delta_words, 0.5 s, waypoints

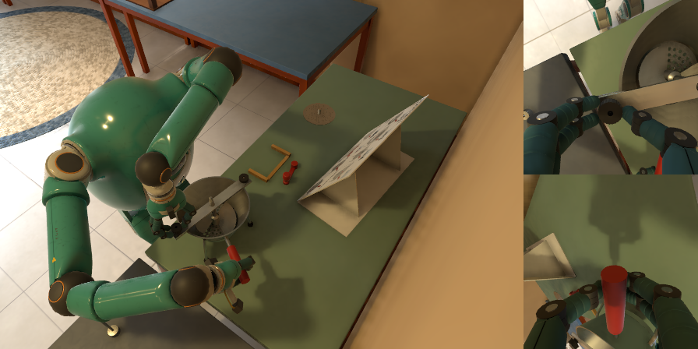R -64 836 365, 37 80 48, -74 56 -38, 8, tips 0 -11 145, 12 11 147, -12 18 147. L -239 795 467, -1 100 0, 89 1 46, 25, tips 0 21 145, 12 -21 146, -12 -21 146. Base. Camera 967, -2 78 62, 100 2 0

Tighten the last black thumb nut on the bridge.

R up 1 tipaway 0 close 8t500502499i500496498m500495498 L left 1 up 1 ccw 1 close 20t500488497i500507499m500509499 B500500500
